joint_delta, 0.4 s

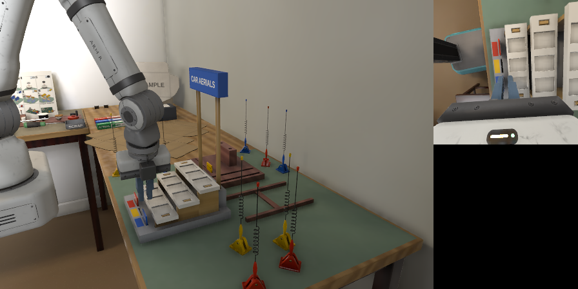R joints 44 25 129 19 36 36, 351 -223 83, 3 24 -97, 99 -11 0, 9. Torso joints 479. Base. Camera 159 -866 431, 50 80 -33, 85 -53 -1

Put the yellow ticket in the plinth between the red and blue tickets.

R345436507469502686501 B500500500
